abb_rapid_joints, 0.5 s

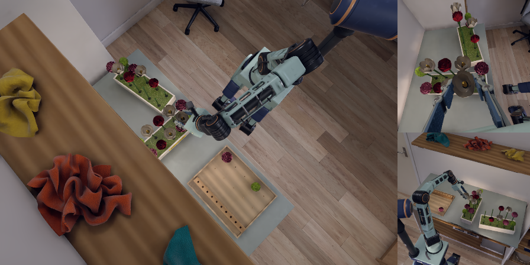R joints -47 22 -56 92 -17 67 83, 519 -128 339, 7 -57 -82, -99 -13 0, 47. Torso joints 302. Base. Camera 647 80 1260, -13 -12 -98, -66 75 0
MoveAbsJ [-46.9,22.2,-56.2,92.2,-17.1,67.2,82.5], vmax, fine, tool0;
g_MoveTo 47.4;
Set_torso [301.9];
Set_base [0.0,0.0,0.0];

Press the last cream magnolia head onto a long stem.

MoveAbsJ [-28.5,28.3,-55.7,82.7,-11.0,67.7,73.3], vmax, fine, tool0;
g_MoveTo 45.4;
